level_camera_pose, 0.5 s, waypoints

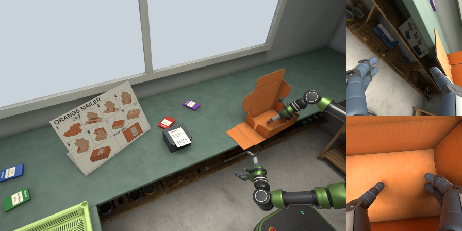R 610 863 894, -18 90 40, 87 -5 49, 86, tips 0 -52 146, 12 50 147, -12 51 147. L 371 936 626, -22 52 83, 47 -69 56, 112, tips 0 65 145, 12 -64 147, -12 -64 146. Base. Camera 1685, 0 68 73, 100 0 0
R652716473482590540587495549086t500500500i500500500m500500500 L593734406478552583547431556112t500500500i500500500m500500500 B500500500

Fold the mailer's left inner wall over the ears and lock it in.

R653719473484591539587494549085t500499500m500498501 L591735410477551583547432556112
